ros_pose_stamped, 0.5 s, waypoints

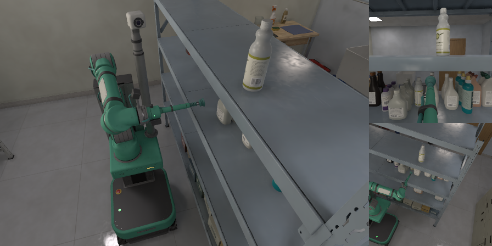R 405 344 301, -4 100 1, 99 4 16, 40. Camera 997 117 776, -71 19 -67, 26 96 -1
pose: {position: {x: 0.4049, y: 0.3441, z: 0.3006}, orientation: {x: -0.447, y: -0.545, z: -0.532, w: 0.470}}
gripper: {position: 0.0400}

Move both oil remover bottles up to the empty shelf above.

pose: {position: {x: 0.3403, y: 0.3551, z: 0.1162}, orientation: {x: -0.442, y: -0.552, z: -0.526, w: 0.472}}
